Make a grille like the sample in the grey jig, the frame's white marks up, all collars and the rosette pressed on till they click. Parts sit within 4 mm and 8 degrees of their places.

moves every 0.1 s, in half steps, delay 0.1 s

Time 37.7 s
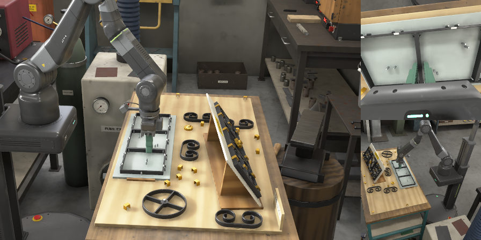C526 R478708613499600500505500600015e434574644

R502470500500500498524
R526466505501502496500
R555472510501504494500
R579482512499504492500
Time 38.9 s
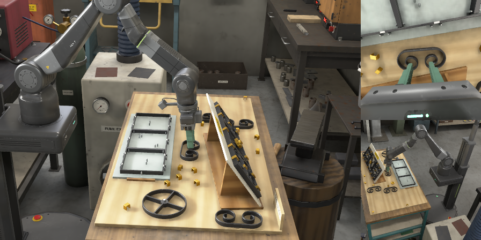C526 R515704617513599498511500599039e446583649

hold
hold
hold
R498506502
R498516502
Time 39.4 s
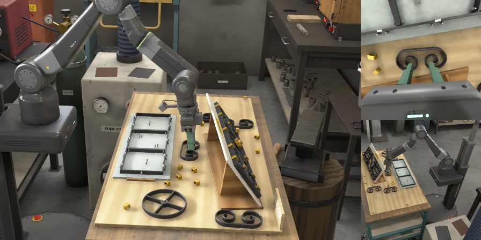C526 R515706617514599498511500599039e447584649

R500520502
R500518502
R498512502
R498506502
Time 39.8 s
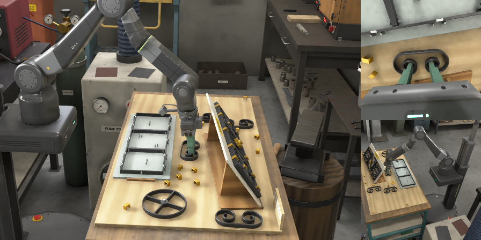C526 R515710617513599498511500599039e449586648

R498502500
hold
R498498502500500500481
hold
hold
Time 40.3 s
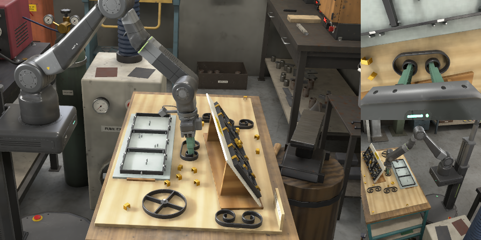C526 R515710617513599498511500599039e449586648

hold
hold
hold
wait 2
R498484500
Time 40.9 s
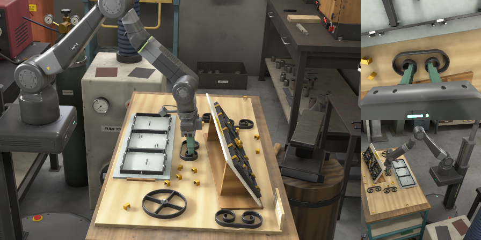C526 R515710617513599498511501599033e449586648

R494468497
R480452486
R460450472500498500500
R439466454500496500500
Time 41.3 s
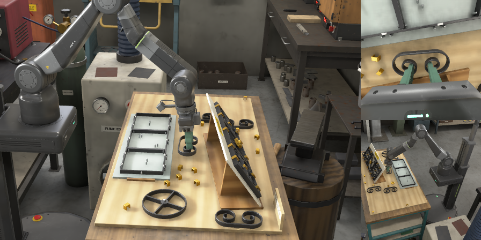C526 R511702614514599498510500599033e443581647

R423484441500496500500
R418494436500496502500
R420496439500494502500
R427500446
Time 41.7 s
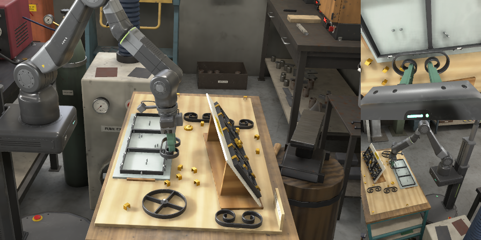C526 R494700601513599499506500600033e434575640

R437504454498496500500
R457510470
R478512486
R492508497500500502500
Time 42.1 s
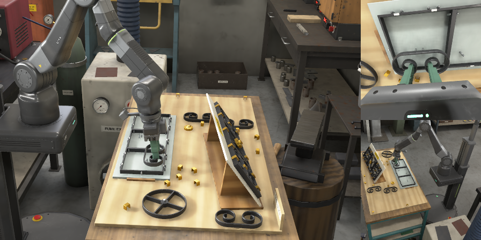C526 R485703593514599499504501600033e431575635

hold
R498498502
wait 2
R499504504
R499508506500500498500
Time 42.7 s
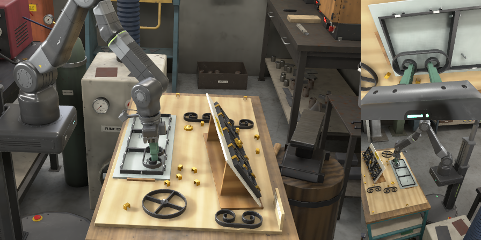C526 R485703593513599499504501600033e432575635

R499510504
R500510502
R500512502
R498510502
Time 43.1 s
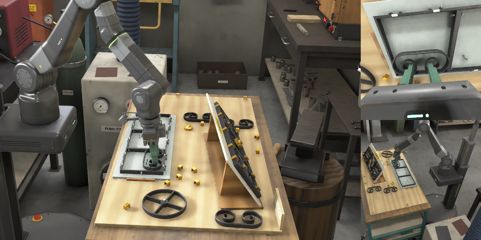C526 R485706593513599499504500600033e433577634

R498508502
R498506502
hold
hold
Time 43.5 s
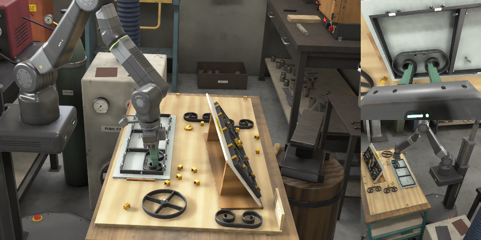C526 R485708593513599499504500600033e434578634

R498502502500500500510
R498502502500500500505
hold
hold
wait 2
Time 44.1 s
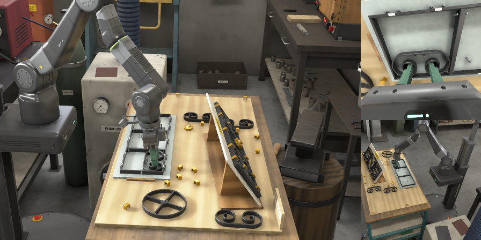C526 R485709593513599499504500600038e434578633

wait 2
R500482502
R499464496500498500497
R502460468500492502500
R508468434499486504500
R515484409499484506500
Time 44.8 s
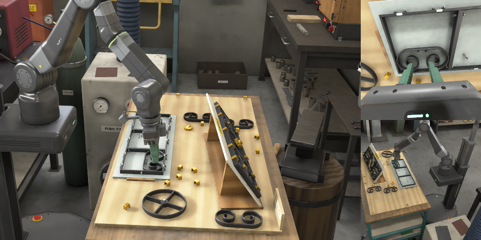C526 R486701586512599500499500600035e432577631

R515494397499482508500
R513498395501482508500
R513498395499482508500
R513498395497480508500
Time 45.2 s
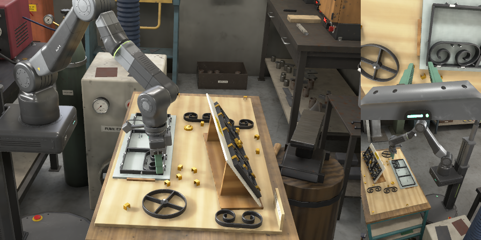C526 R489701565506600501487500599035e436587618

R515498397497482506500
R513502405499484506500
R511506419499486506500
R505512448497490504500
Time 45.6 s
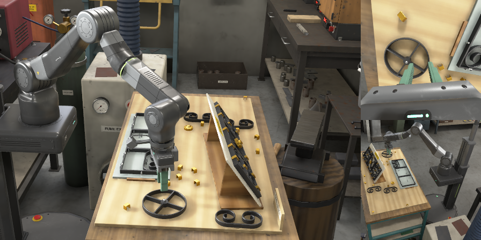C526 R492702541500600501472499596035e440602606

R503514474498494502500
R501508492
R500502500
R498500502
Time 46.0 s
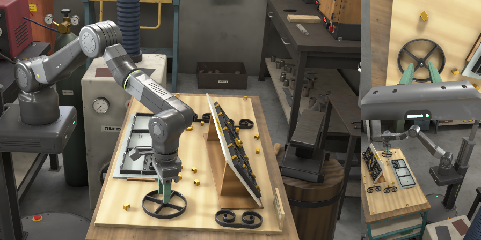C526 R493704537499600500469500595035e442606604

hold
hold
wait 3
R499496504
hold
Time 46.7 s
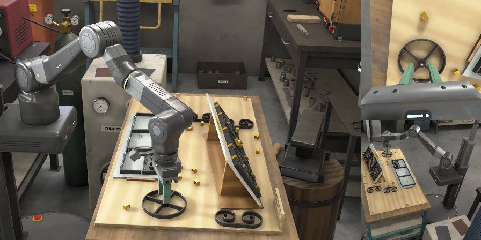C526 R493704538499600500469500595035e442606604

R497498504
hold
hold
R499506504
R499516504498498498500
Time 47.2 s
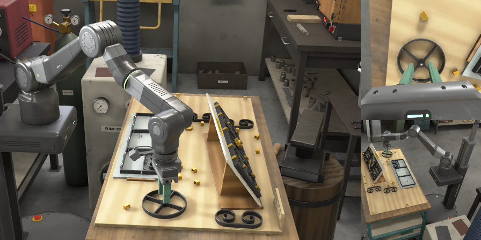C526 R493705538500600500469500595035e442606604

R499522504
R500520502500500500500
R500516502
R498508502
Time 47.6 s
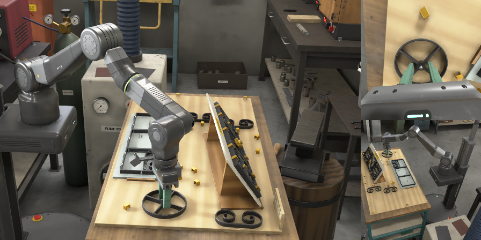C526 R493710538500600500469500595035e443608603

R497502504
hold
hold
R498498502500500500478
hold
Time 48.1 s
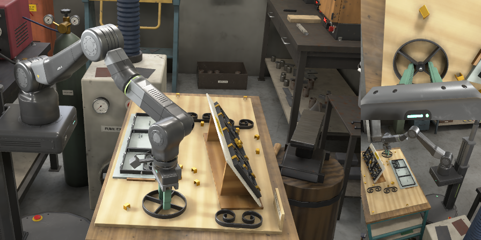C526 R493710538500600500469500595035e443608603

hold
hold
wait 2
R498480502
R497462506
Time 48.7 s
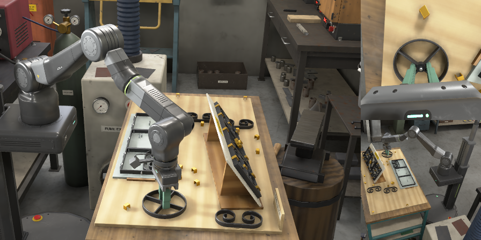C526 R493710538500600500469500595025e442608603

R492450531498504498500
R488450563500508500500
R484464589500510500500
R479484602500512500500
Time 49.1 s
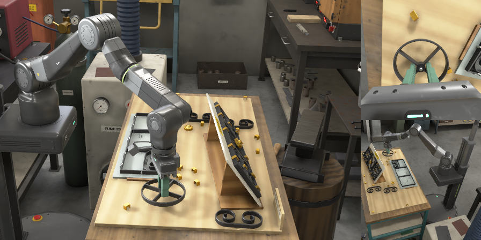C526 R492701547500600500473501596025e439595612

R476494609500512500500
R476496609502512500500
R478496610502512500500
R478496610500512502500
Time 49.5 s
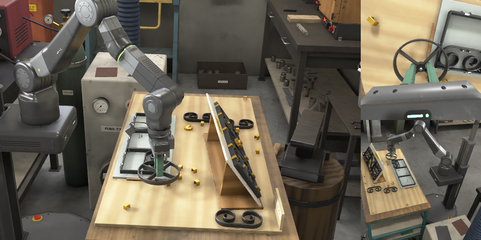C526 R487700571500600500482500598025e435583625

R478496610500510502500
R478496610502510500500
R476496609502512500500
R476496609500512500500
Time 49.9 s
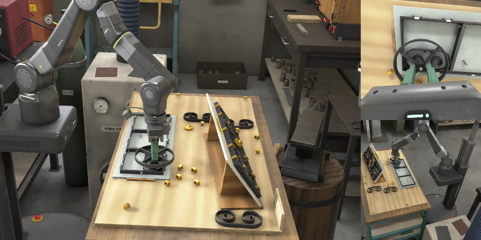C526 R482700598500600500492500600025e432574638

R478496610500512500500
R478496608502512500500
R480498600502510500500
R482502586500508500500
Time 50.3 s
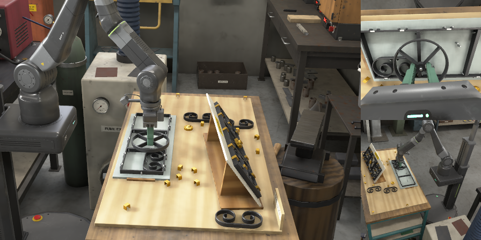C526 R478700619499600500500500600025e428569651

R487508559500506500500
R493512529
R496510509502502500500
hold
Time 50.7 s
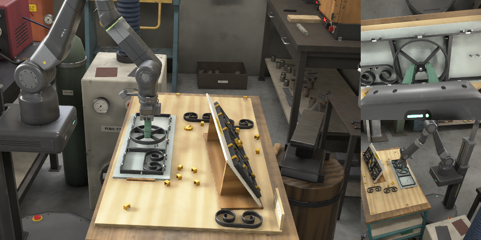C526 R476703630499600500504500600025e429568655

hold
R498498502
hold
hold
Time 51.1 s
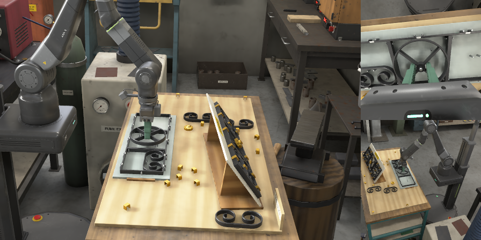C526 R476703630499600500504500600025e429569655

hold
hold
R498496500
R498498498
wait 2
R498496502
hold
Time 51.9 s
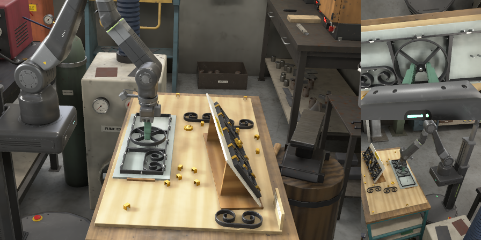C526 R476703629499600500504500600025e429569655

R500498502
R499504504500500498500
R499508504
R497510504
R498512502
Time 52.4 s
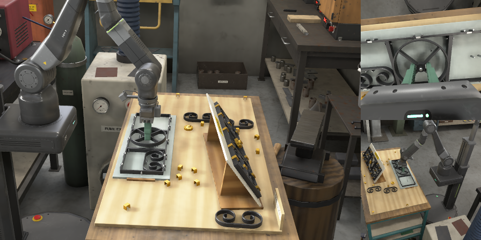C526 R476705630500600500504500600025e431570655

R498512500
R498510500
R498506502
R498504502
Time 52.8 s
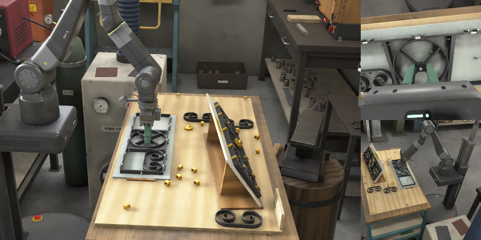C526 R476708630500600500504500600025e433571654

hold
hold
R498500500500500500510
R498500502500500498507
hold
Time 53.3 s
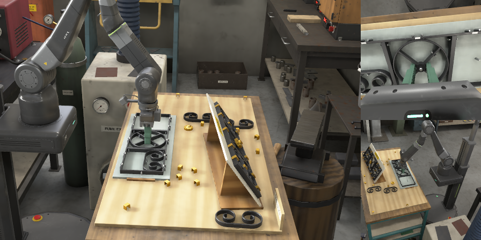C526 R476708630500600500504500600035e433571654

hold
R498500500
hold
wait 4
R498482502
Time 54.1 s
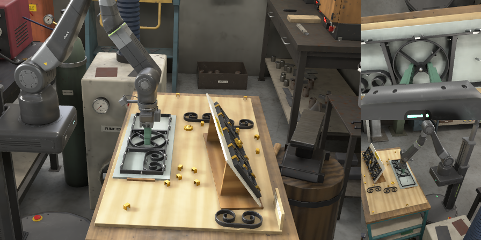C526 R476709630501600500504500600032e433571654

R501466504500498500500
R511464516500486500500
R523470529500474500506
R534482539500468500500
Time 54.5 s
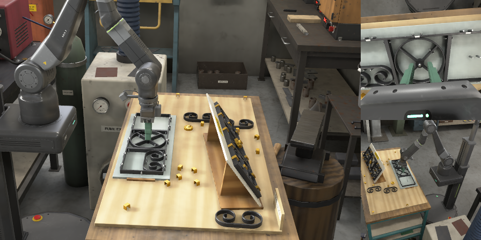C526 R479702633501600500494500600032e429568657

R536492545500466500500
R538498548500464500500
R538498546500462500500
R538498546500464500500
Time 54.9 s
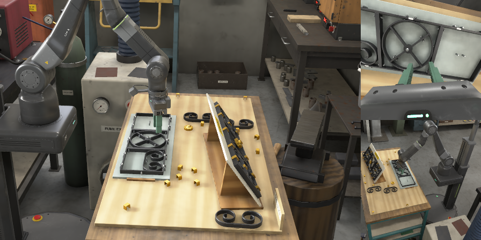C526 R487701643500600500467500594038e432570662

R540498546500464500500
R538500548500464500500
R538500548500464500500
R538498546500464500500
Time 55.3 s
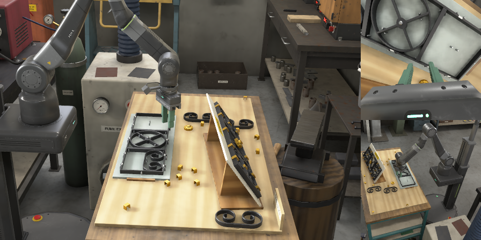C526 R495701652500600500445500584038e437573668

R538498546500464498500
R538498546500464498500
R538498546500464500500
R538498546500464500500
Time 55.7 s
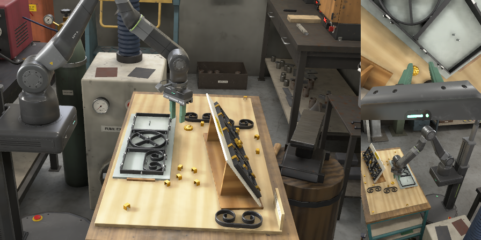C526 R506701664500600499422500562038e441577673

R538500546500464500500
R538500546500464500500
R538498546500464500500
R538498546500464498500
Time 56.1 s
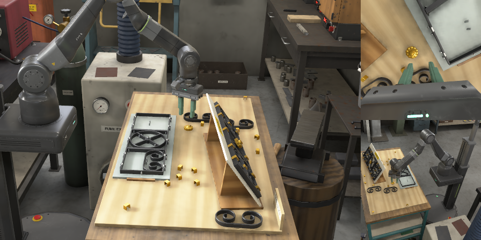C526 R514701673500600499409500541038e445582679

R538500546502464498500
R539504544502466500500
R537510541500466500500
R523516529500474498500
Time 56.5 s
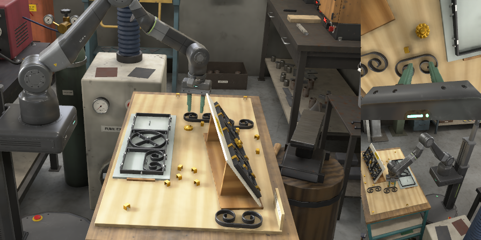C526 R523702683500600500401500515038e450588684

R510518514500484498500
R503510505500492500500
R500504502
R498500500
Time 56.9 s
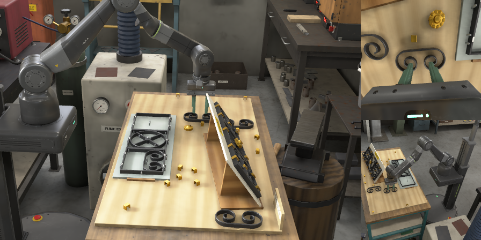C526 R525705686500600499400500504038e452590685

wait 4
R498498498
hold
hold
hold
R498506500
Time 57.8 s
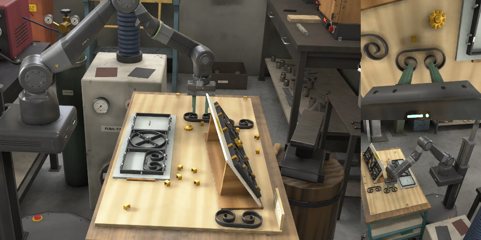C526 R525705686500600499400500504038e452590685

R498514500502500498500
R498520500
R498518500
R498514500
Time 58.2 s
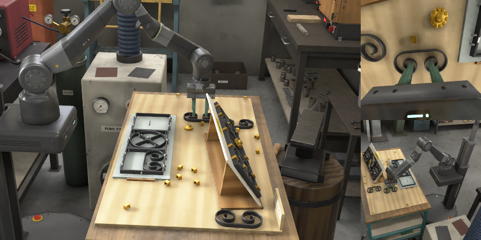C526 R525709686500600500400500504038e453592685

R498508500
hold
hold
R498498498500500500482
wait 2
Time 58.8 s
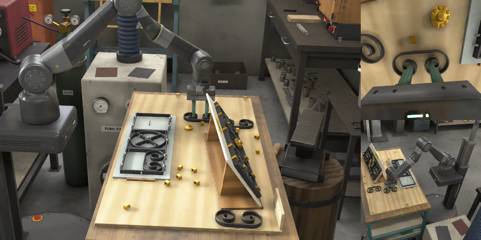C526 R525710686500600500400500504038e453593685

R498498500
hold
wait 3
R498482500
R496468499500502500500
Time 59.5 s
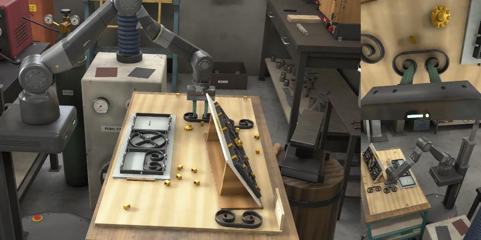C526 R525709686500600500400500504032e453592685

R492460497500510500500
R489462494500520500500
R480470488500530500500
R473480483500534500500
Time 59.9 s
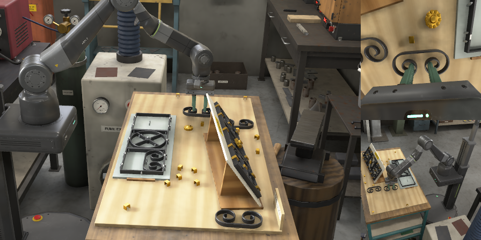C526 R524703685500600500401500515032e449587684

R469488482500536500500
R467492482500536500500
R467494482498536500500
R467494480500536502500
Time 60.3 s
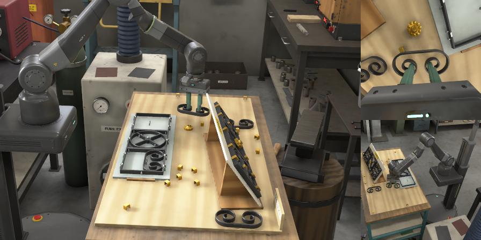C526 R517701681501600500409500542032e445582682

R467496480500536500500
R465498481500536500500
R464498483500534500500
R467498482500534500500
